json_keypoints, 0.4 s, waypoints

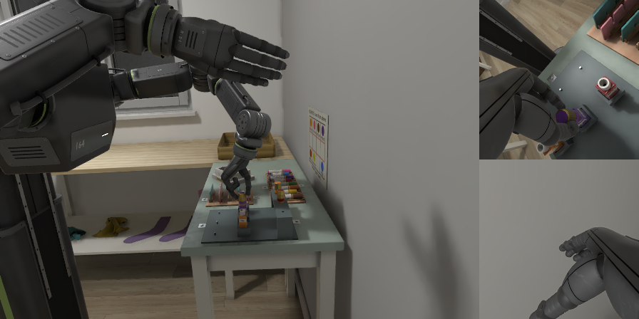R 522 -241 435, 72 66 -20, 60 -74 -29, 81, tips 13 -10 103, 18 89 104, 3 90 105, -11 90 102, -24 88 86. L 472 67 87, 27 -3 -96, 95 -12 28, 12, tips 17 -22 104, 14 -55 105, 6 -38 53, -8 -35 48, -18 -34 44. Base. Camera 508 -695 398, -4 96 -27, 100 3 -6
{"right": {"points": [435.9, -320.6, 458.5, 492.0, -203.6, 448.9, 552.8, -278.4, 420.1], "thumb": [12.5, -10.4, 103.3], "index": [17.8, 89.0, 104.3], "middle": [3.3, 89.6, 105.3], "ring": [-10.6, 89.9, 102.2], "little": [-23.6, 87.9, 85.8]}, "left": {"points": [438.5, 70.2, 202.6, 486.8, 64.7, 91.7, 456.2, 68.6, 82.8], "thumb": [17.4, -22.1, 104.1], "index": [13.7, -55.4, 105.3], "middle": [5.8, -38.1, 52.6], "ring": [-8.1, -34.5, 47.9], "little": [-18.0, -34.3, 43.6]}, "base": [0.0, 0.0, 0.000]}

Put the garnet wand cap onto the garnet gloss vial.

{"right": {"points": [435.6, -320.4, 458.5, 491.7, -203.4, 448.9, 552.6, -278.2, 420.2]}, "left": {"points": [490.7, 41.6, 240.0, 531.6, 78.8, 131.7, 502.2, 55.2, 119.7], "thumb": [13.6, -17.0, 104.1], "index": [13.1, -61.5, 105.3], "middle": [5.3, -36.3, 60.0], "ring": [-8.1, -33.5, 52.9], "little": [-18.1, -33.1, 47.9]}, "base": [0.0, -0.1, 0.000]}
